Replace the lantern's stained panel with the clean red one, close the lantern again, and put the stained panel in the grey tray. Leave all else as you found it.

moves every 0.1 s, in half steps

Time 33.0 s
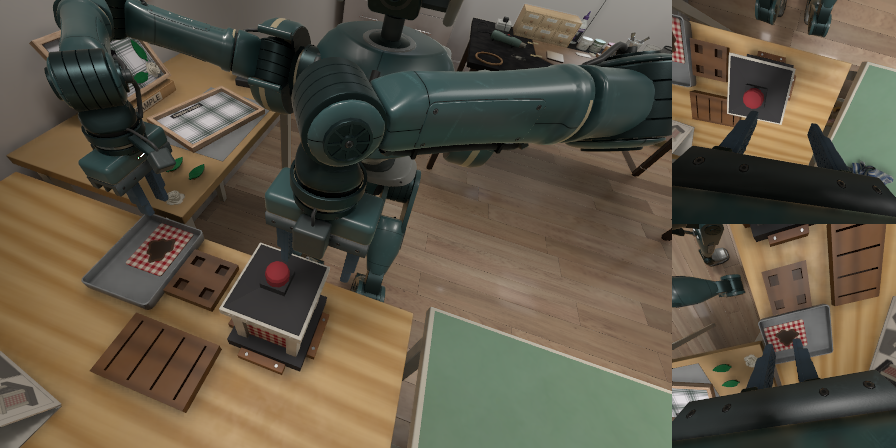C550 R434604338500600500469500405026e402555406 L504586301500600500595500469070e576532322

hold
L500500500
hold
hold
hold
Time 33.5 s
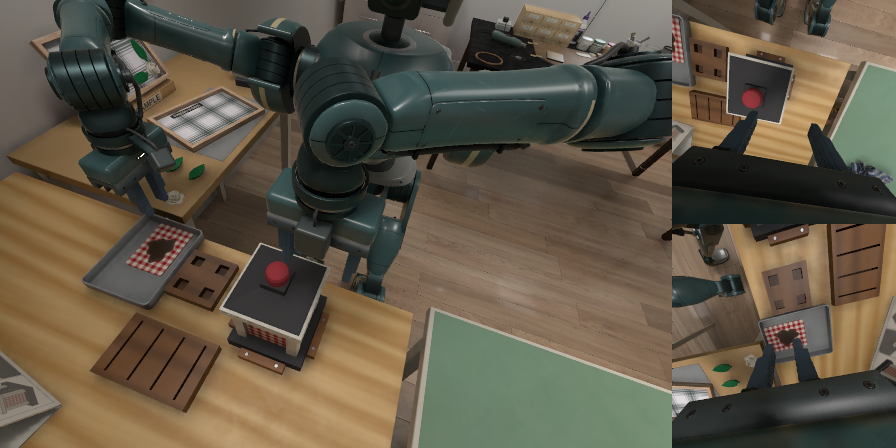C550 R434604338500600500469500405026e402555406 L504586301500600500595500469070e576532322

hold
hold
hold
hold
hold
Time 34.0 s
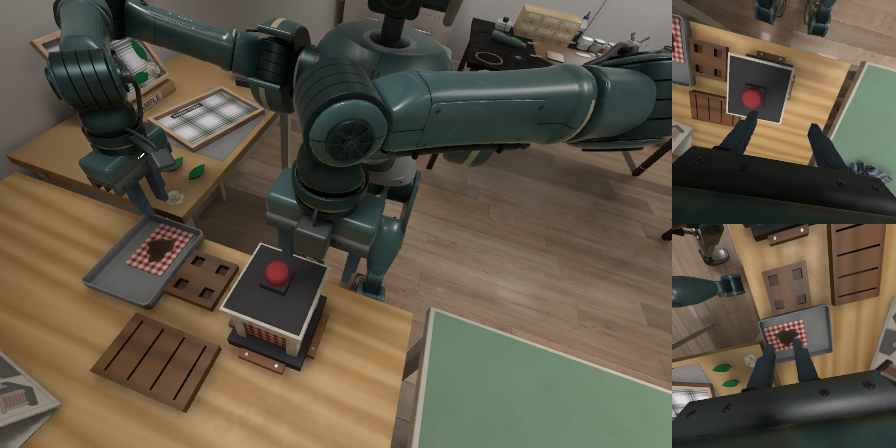C550 R434604338500600500469500405026e402555406 L504586301500600500595500469070e576532322

done
